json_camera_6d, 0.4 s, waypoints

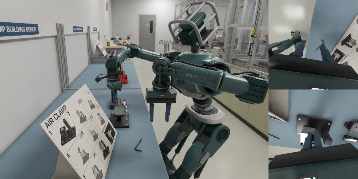R -113 65 1091, 1 95 30, -43 -26 86, 9. L 100 115 763, -1 96 29, -100 0 -5, 50. Base. Camera 517, 0 -95 -30
{"right": {"position": [-0.113, 0.065, 1.091], "rotation": [-0.902, 0.140, -0.408, -0.431, -0.264, 0.863], "gripper": 0.009}, "left": {"position": [0.100, 0.115, 0.763], "rotation": [0.049, 0.295, -0.954, -0.999, 0.001, -0.051], "gripper": 0.050}, "base": [0.000, 0.000, 0.000]}

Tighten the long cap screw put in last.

{"right": {"position": [-0.113, 0.063, 1.096], "rotation": [-0.983, -0.049, 0.177, 0.183, -0.294, 0.938], "gripper": 0.000}, "left": {"position": [0.100, 0.115, 0.763], "rotation": [0.050, 0.303, -0.952, -0.999, 0.003, -0.052], "gripper": 0.050}, "base": [0.000, 0.000, 0.000]}
